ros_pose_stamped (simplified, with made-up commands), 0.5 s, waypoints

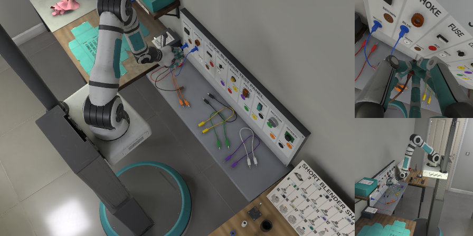R 563 199 287, 74 -13 -67, -36 -90 -23, 6, tips 0 -10 143, 8 -3 141, 6 7 141, -3 13 144, -12 -9 144. Base. Camera -69 -649 1692, 25 38 -89, 75 -66 -7
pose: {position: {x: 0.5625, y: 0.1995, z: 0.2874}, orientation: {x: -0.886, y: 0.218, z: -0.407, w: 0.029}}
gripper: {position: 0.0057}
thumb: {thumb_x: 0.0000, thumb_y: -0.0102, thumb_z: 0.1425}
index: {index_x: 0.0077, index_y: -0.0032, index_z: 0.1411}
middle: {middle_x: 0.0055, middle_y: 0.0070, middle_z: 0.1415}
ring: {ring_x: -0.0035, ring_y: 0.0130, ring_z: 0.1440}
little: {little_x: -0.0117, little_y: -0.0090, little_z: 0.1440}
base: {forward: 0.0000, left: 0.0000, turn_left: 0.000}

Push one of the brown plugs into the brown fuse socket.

pose: {position: {x: 0.6080, y: 0.1544, z: 0.2002}, orientation: {x: -0.887, y: 0.206, z: -0.410, w: 0.039}}
gripper: {position: 0.0062}
thumb: {thumb_x: 0.0000, thumb_y: 0.0050, thumb_z: 0.1315}
index: {index_x: -0.0134, index_y: 0.0039, index_z: 0.1241}
middle: {middle_x: -0.0085, middle_y: -0.0111, middle_z: 0.1236}
ring: {ring_x: 0.0095, ring_y: -0.0120, ring_z: 0.1230}
little: {little_x: 0.0134, little_y: 0.0060, little_z: 0.1230}
base: {forward: 0.0002, left: 0.0006, turn_left: 0.000}
